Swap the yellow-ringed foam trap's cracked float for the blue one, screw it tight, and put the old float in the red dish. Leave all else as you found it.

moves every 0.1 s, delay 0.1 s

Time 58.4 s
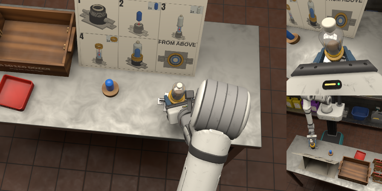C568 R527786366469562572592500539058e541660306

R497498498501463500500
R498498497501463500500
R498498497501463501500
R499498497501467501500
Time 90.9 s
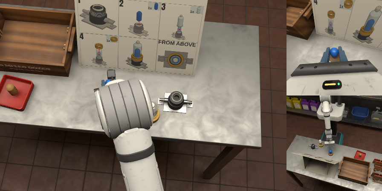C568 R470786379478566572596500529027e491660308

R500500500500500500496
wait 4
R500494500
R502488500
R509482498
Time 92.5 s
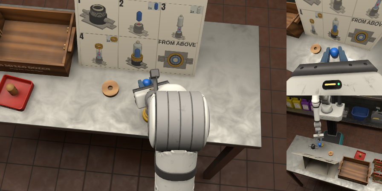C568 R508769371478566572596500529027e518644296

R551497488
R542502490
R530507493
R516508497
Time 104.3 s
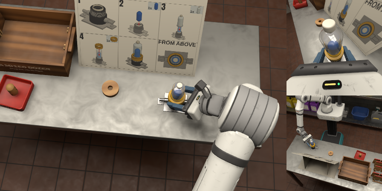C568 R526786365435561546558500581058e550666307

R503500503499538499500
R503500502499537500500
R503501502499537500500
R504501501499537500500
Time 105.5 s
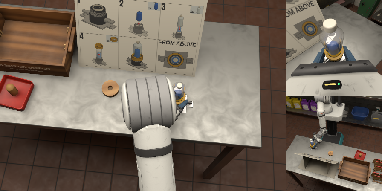C568 R530786366560562551565500424058e500661311

R503500497500538499500
R502500497500538499500
R501501497500535499500
R501501498500526500500
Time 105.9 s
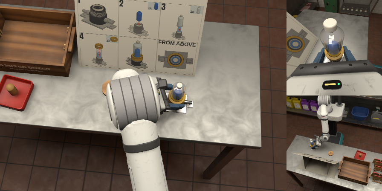C568 R531786365577562516520500402058e495667314

R500501499500514500510
R500500500500501500500
R501499501500489500500
R501498503501475499500
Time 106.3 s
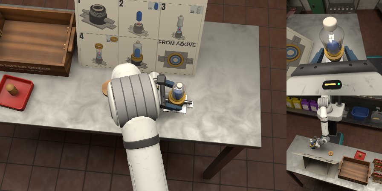C568 R531786364578562507509500400068e495670316

R500499503501465500500
R499499504500462500500
R499499503500462500500
R498500503500462501500
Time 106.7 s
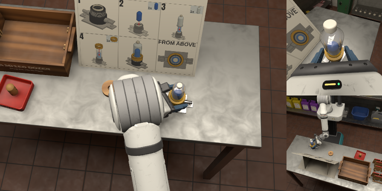C568 R531786366567561542553500415068e497664312

R497500502500462501500
R496500502500462500500
R496500503500461500500
R496500503500461501500
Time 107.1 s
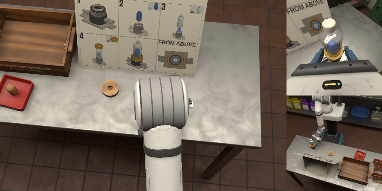C568 R530786366534561571591499457068e508659310

R496499502500460501500
R496499501501460501500
R497499501501461501500
R497499501501461501500
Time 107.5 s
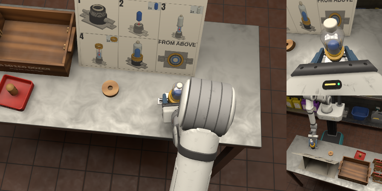C568 R527786366483562577598500522068e534659308

R497498500501461501500
R498498500501462501500
R499499499501462501500
R499500499501461500500
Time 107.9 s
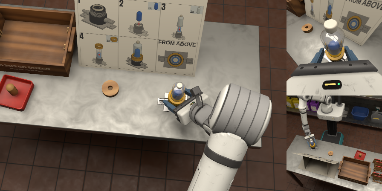C568 R526786365444561556570500571068e547662306

R499500498500461500500
R499500498500464500494
R500500497500473500500
R500500498500485500485
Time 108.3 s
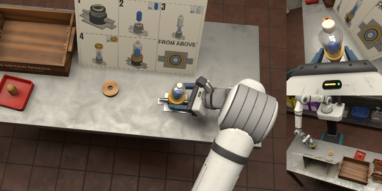C568 R526786364424562521527500596064e551670310

R500499499500500500500
R500500501500513500500
R500499503500526500500
R501499504500534500500
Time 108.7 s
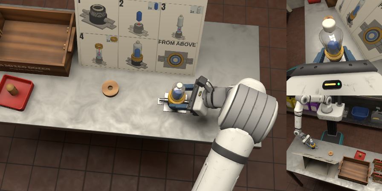C568 R526786365428561533542500591058e551667308

R501500504500538500500
R502500503500538500500
R502500503499537500500
R502500502499537500500
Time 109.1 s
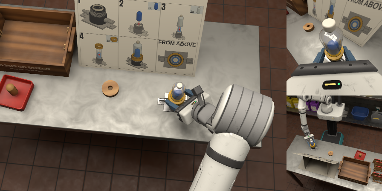C568 R527786366453561564581500559058e546662306

R503500502499538499500
R503500502499538499500
R504500501500538500500
R504500501500538500500
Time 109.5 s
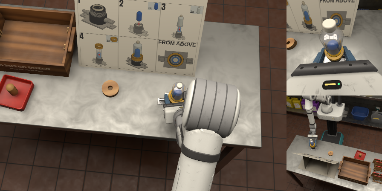C568 R528786366501561579600500498058e526658309

R505500500500539499500
R505500500500539499500
R505500499500538499500
R504500498500537499500
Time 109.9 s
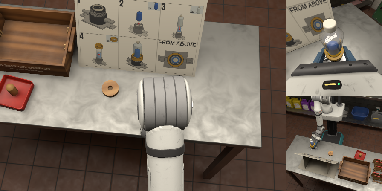C568 R530786366545561565582500443058e506659310

R504500498500538499500
R503500497500538500500
R502501497501538500500
R502501497501538499500
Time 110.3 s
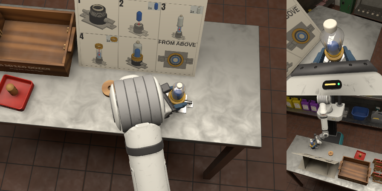C568 R531786365571561535545500411058e497663312

R501501497500534500500
R500501498500524500500
R500501499500514500500
hold
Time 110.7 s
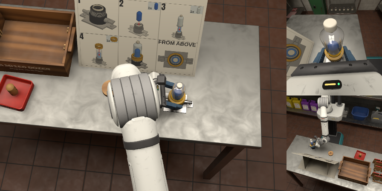C568 R531786364579561500501500400058e495672317

hold
R500501501500495501510
R500501501500487500500
R500500503500476500500
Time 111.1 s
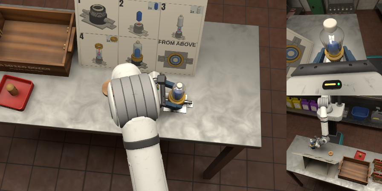C568 R531786364579561504505500400063e495671316

R500499503500467500500
R499499503500462500500
R499500502500461501500
R498500503500462501500
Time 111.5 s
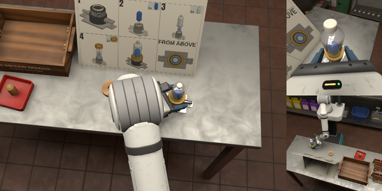C568 R531786366568561541552500415068e497664312

R497500503500462500500
R496500503500462500500
R496500502500462501500
R496500502500461501500
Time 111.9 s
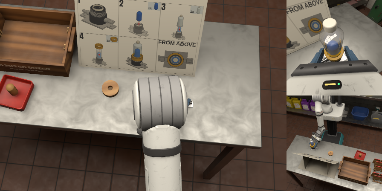C568 R530786366535561571590499456068e508659310

R496499502500460501500
R496499501501460501500
R497499501501460501500
R497499501501461501500
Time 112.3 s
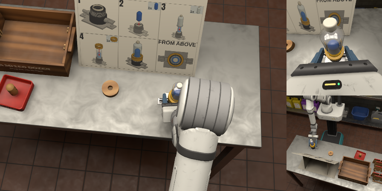C568 R528786366490562578599500513068e528658309

R497498500501462501500
R498498499501461501500
R498499499501461501500
R499500499501461500500
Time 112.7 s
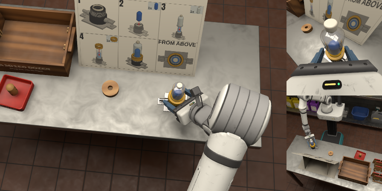C568 R526786365444561556571500570068e547663306

R499500499501461500500
R499499498500464500494
R500500497500473500500
R500500498500484500485
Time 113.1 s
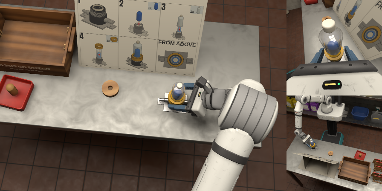C568 R526786365425562525531500595068e551669309

R500500499500498500500
R500500501500511500500
R500500503500525500500
R501500504500534500495
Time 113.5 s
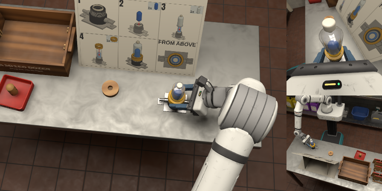C568 R526786364426561528535500594057e551670309

R501500504500538500500
R502500503500538500500
R502500503499537500500
R503500502499537500500
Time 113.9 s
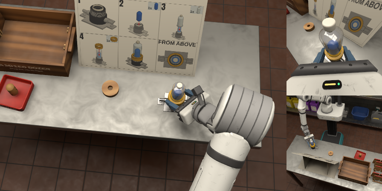C568 R527786366452561564580500560057e547662306

R503500502499537500500
R503500502499538500500
R504500501499539500500
R504500501499539499500
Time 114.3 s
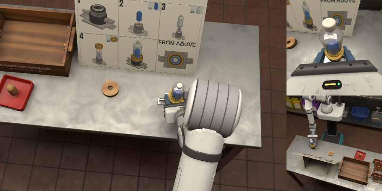C568 R528786367494561579600500507057e532659308

R505500500500538499500
R505500499500538499500
R505500499500538499500
R504500498500538499500
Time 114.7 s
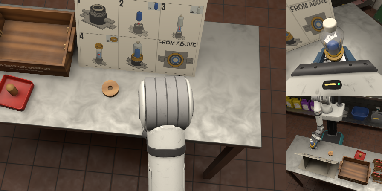C568 R530786366539562569587500451058e511659310

R504500498501538499500
R503500498501538499500
R503500497500538500500
R502500497500538500500
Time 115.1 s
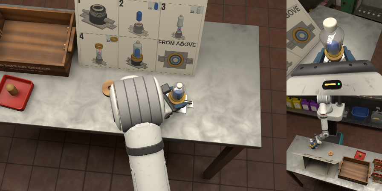C568 R531786365570561536546500411057e497663312

R501500497500535500500
R500501498500525500500
R500501499500513500510
R500500500500500500500
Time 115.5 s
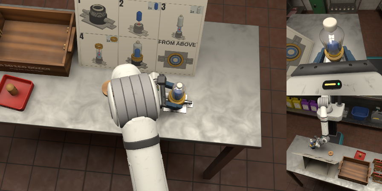C568 R531786364579562503503500400057e495671316

R500500501500487499500
R500499502500474500500
R500499503500466500500
R500499503500462500500
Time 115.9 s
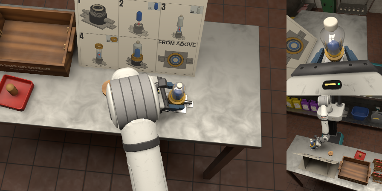C568 R531786365576561522529500404068e495668314

R498500503500462501500
R497500503500462501500
R497500503500462500500
R497500502500461500500
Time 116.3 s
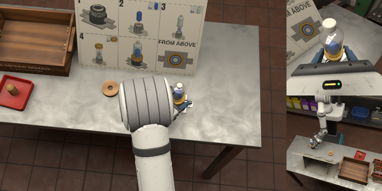C568 R530786366552561560576499435068e501661311

R496500502500461501500
R496500502500461501500
R496499502501461501500
R496499502501460501500
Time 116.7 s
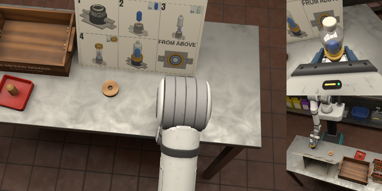C568 R529786366511562578599499487068e519659310

R497499501501460501500
R497498500501461501500
R497498500501462501500
R498499500501461501500
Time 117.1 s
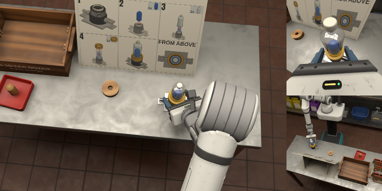C568 R527786366461561568587500550068e542660306

R499500500501461501500
R499499499501461500500
R499499498500461500500
R499500497500465500500
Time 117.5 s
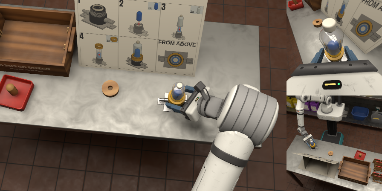C568 R526786365432561541552500586068e549665307

R501501497500475500500
R500500498500485500500
R499500499500493500500
hold
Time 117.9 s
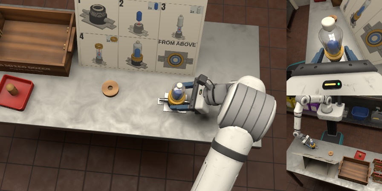C568 R526786364423562516520500598068e551672311

hold
R500499500
hold
hold
R500499500
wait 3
R500500500500506500486
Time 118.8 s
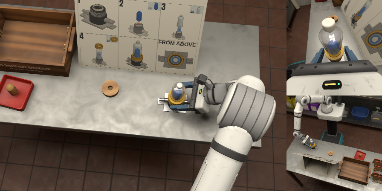C568 R526786364423562516520500598068e551672311

R500500501500513500500
R500499502500524500500
R501499504500533500500
R502499504500537500500
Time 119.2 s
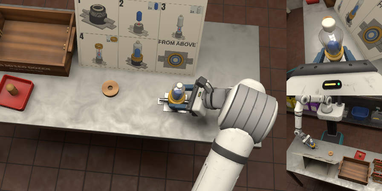C568 R526786365427561531540500592058e551668308

R502499503500538500494
R502499503499538499500
R503500502499537499500
R503500502500537500500
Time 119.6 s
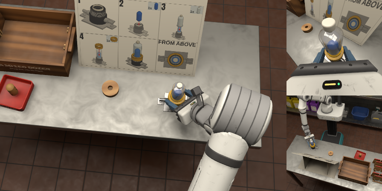C568 R527786366456561566583500555058e544661306

R503500501500537500500
R504500501500538500500
R504500501500538500500
R504500500499539499500
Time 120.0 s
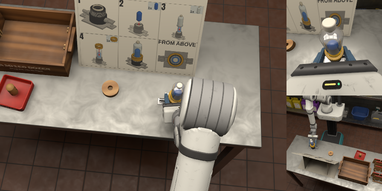C568 R528786367505561579600500494058e522659310

R505500500500539499500
R504500499500538499500
R504500499500537499500
R504500498500537499500
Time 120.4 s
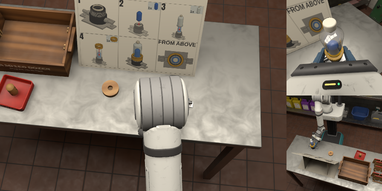C568 R530786366543562566584500446058e507659310

R503500498501538499500
R503500498501538499500
R502500498500537499500
R501500497500535500500
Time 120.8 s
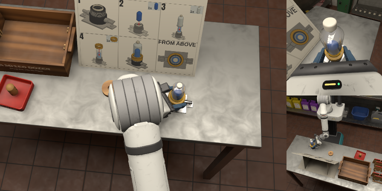C568 R531786365574561527534500406058e495667314

R500500498500526500500
R500501499500514500510
R500500500500501500500
R500500502500489499500
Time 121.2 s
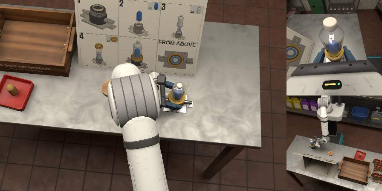C568 R531786364579562502502500400058e495671316

R501499504501475499500
R501499503500465500500
R499499503500462501500
R498499503500462501500
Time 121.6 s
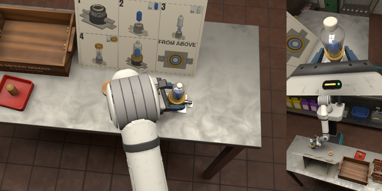C568 R531786365575561527534500406068e496666313

R498500503500462500500
R497500503500462500500
R497500503500462501500
R496500502500461501500
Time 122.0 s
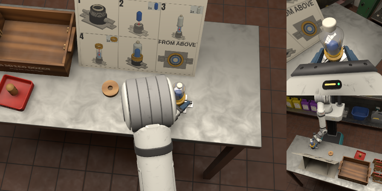C568 R530786366544561566584499445068e508659310

R496500502501461501500
R496499502501461501500
R496499501501460501500
R497499501501460501500
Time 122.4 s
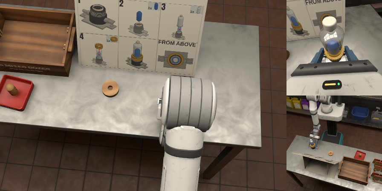C568 R528786366506562578600500492068e524659310

R497499501501461501500
R497499501501462501500
R498499500501461500500
R499499499501461500500
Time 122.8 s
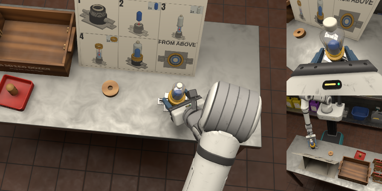C568 R526786366457561566584500555068e545662306

R499499499500461500500
R499499498500461500500
R499500497500464501494
R500500497500474501500
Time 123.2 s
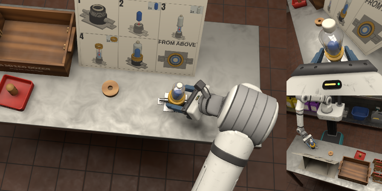C568 R526786365428562532540500591068e551669309

R500500498500486500485
R500500500500499500500
R500500502500512500500
R500500503501526500500
